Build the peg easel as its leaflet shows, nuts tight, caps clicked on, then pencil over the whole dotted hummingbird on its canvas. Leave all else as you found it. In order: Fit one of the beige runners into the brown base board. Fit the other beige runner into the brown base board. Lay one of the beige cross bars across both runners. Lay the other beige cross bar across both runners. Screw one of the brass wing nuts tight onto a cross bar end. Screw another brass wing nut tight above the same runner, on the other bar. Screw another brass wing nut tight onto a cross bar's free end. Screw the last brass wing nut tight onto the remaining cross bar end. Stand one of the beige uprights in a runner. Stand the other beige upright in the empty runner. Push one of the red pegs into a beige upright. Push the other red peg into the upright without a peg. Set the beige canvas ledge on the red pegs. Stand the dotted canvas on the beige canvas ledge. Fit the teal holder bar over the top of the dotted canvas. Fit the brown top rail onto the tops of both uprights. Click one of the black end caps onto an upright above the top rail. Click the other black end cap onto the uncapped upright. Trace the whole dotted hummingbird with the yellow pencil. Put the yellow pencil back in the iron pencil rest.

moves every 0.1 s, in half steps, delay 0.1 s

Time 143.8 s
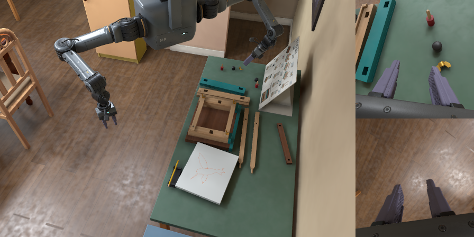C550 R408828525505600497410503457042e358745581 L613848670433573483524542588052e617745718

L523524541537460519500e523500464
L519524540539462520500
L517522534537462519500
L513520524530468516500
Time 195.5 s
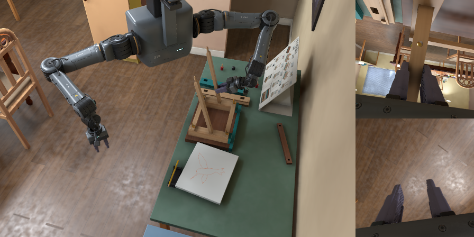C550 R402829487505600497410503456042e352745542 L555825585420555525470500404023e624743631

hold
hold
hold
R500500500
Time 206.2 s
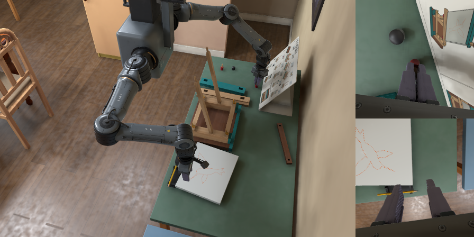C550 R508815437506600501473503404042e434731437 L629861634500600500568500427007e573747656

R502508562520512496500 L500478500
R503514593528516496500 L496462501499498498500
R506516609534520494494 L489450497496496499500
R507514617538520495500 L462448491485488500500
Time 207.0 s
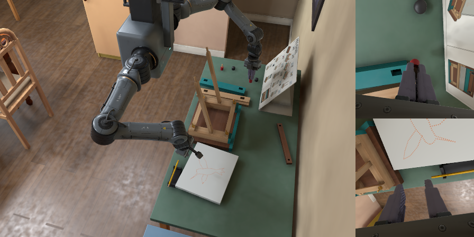C550 R510820478516589542451544425036e430732438 L614845630503598481579486440007e565737680

R507512617542518502500 L402464467458472507500e418502594
R505510618540518502500 L402466465456470507500e411504586
R504510616541516504500 L401466463455470510500
R503510614542514506500 L402468461452472513500
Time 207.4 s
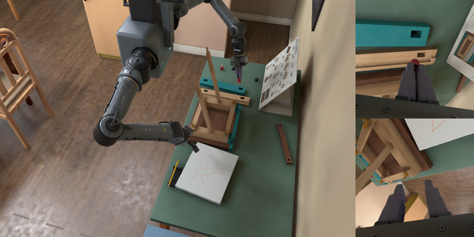C550 R511822503521573565441562448036e434733437 L593838623507588453590474465007e547737701

R505510613542514506500 L406468460450474515500
R505510613542514508500 L408472459451474517500
R504510610540512509500 L409474457450476520500
R503508593536508508500 L413474455450478522500
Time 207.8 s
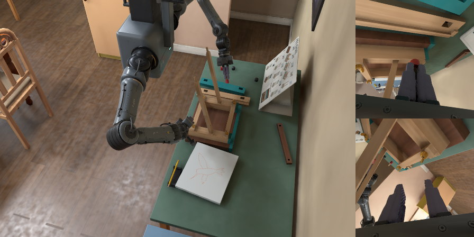C550 R513825528525552582433570476036e447737435 L572831614510567426597478493007e531737712

R503506572527506506500 L415476455451482523500
R502504539516504504500 L420478456449484526500
R501502510504502501500 L425482454449486526500
L428484451449488526500
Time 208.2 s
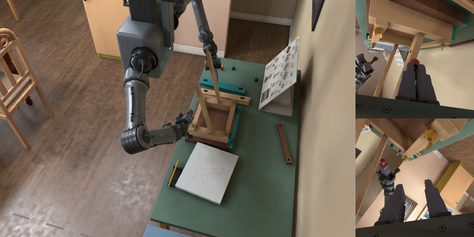C550 R513826541526538589430570490036e459746436 L554826604512537408599497512007e527739714

L430486450451492525500
L432490448457494524500
L432492441464496519500
L431498431479498513500
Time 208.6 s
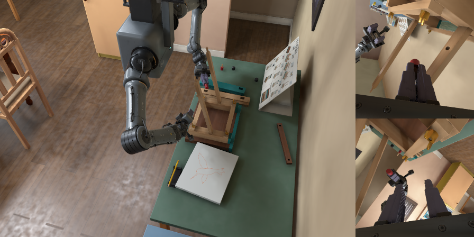C550 R513826541526538588430571490036e458746436 L539823592514507401597521515007e533753708

L431506425489500505500
L436512419e517574445
L443516415e514574437
L450518411e509574433
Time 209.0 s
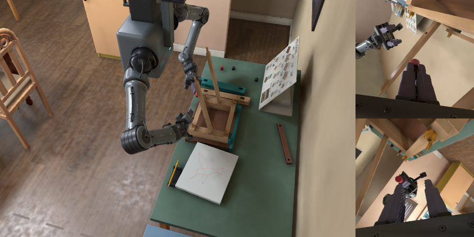C550 R513826541526539588430571490036e459746436 L524824575514499401596526513007e536770697

L458520410e502572430
L467518420e499560435
L478516436
L489510466
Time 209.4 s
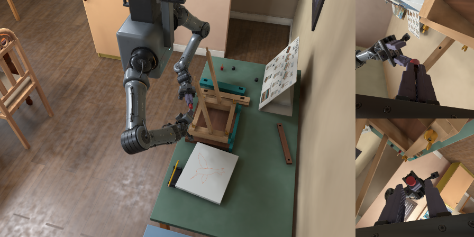C550 R513826540526539588430571490036e458746436 L516828557514499401596525513007e537786682

L497504490
hold
hold
R502502508
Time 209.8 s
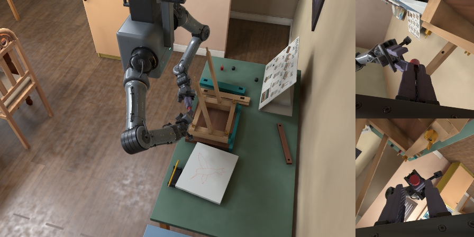C550 R513826541526538588430571490036e458746436 L515829554514500401596525513007e537789678

R505506517
R508512527
R509514535
R508514533
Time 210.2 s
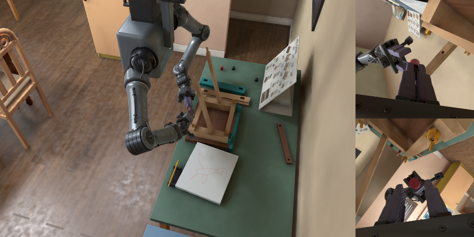C550 R514827544526538588430571490036e462748436 L515829554514500401596525513007e537789678

R506512527
R505508517
R504504511
hold
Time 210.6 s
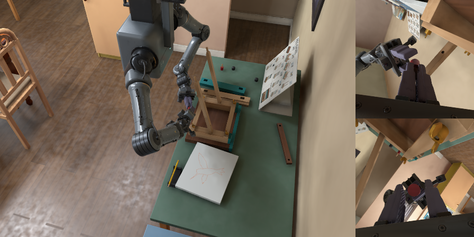C550 R516830550526538588430571490036e468753438 L515829554514500401596525513007e537789678

hold
R500500500500500500464
hold
hold
hold
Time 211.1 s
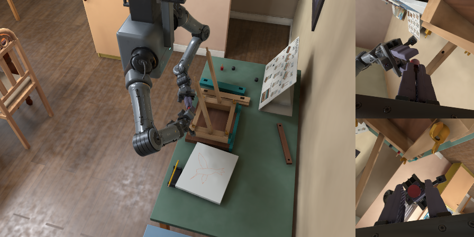C550 R516830551526539588430571490030e468753438 L515829554514500401596525513007e537789678

hold
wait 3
L500498500500500500523
hold
hold
